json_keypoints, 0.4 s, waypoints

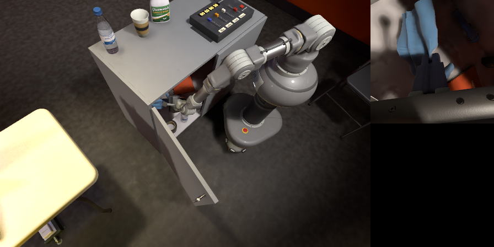R 676 85 575, 60 -54 -58, 3 -71 70, 3. Camera 585 684 1536, -3 -42 -90, -100 -3 5
{"arm": {"points": [603.7, 150.2, 644.5, 675.7, 93.0, 566.5, 676.4, 76.5, 582.7]}}

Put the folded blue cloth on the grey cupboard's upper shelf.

{"arm": {"points": [608.8, 143.9, 640.2, 682.6, 86.4, 564.0, 681.6, 67.5, 581.8]}}
